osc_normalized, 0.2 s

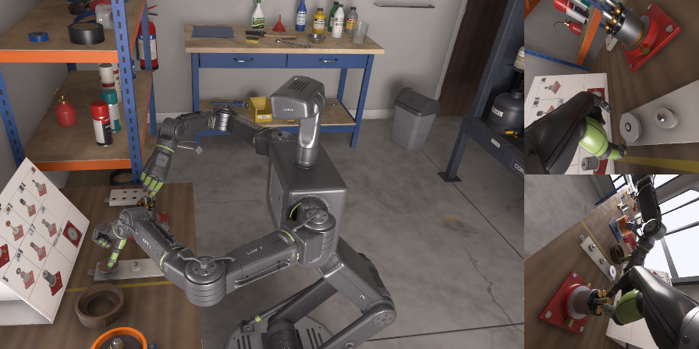R 479 -172 143, 43 -2 -90, 9 100 3, 4, tips 16 33 124, 17 58 125, 7 45 63, -10 43 56, -22 42 51. L 606 29 66, 41 15 -90, -33 94 0, 47, tips 15 -5 125, 15 -89 126, 6 -44 75, -10 -40 66, -22 -39 60. Base. Camera 370 1039 992, -18 -82 -54, -98 17 6

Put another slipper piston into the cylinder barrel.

[0.000, -0.001, -0.006, 0.000, 0.000, 0.000, 1.00, 0.000, 0.000, 0.000, 0.000, 0.000, 0.000, 0.000, 0.000, 0.000, 0.000, 0.000, 0.000, 0.000, 0.000, 0.000, 0.000, 0.000, 0.000, 0.000, 0.000, 0.000, 0.03, 0.000, 0.000, 0.000, 0.000, 0.000, 0.000, 0.000, 0.000, 0.000, 0.000, 0.000, 0.000, 0.000, 0.000, 0.000, 0.000, 0.000, 0.000]
